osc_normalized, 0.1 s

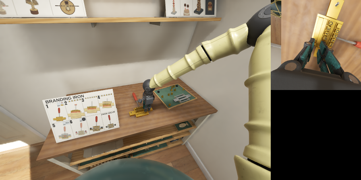R 618 -50 73, 1 -1 -100, 94 34 0, 19. Base. Camera 134 8 663, 77 6 -64, 7 -100 0

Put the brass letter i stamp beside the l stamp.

[0.110, -0.126, 0.027, -0.001, -0.001, -0.053, 0.66, 0.000, 0.000, 0.000]
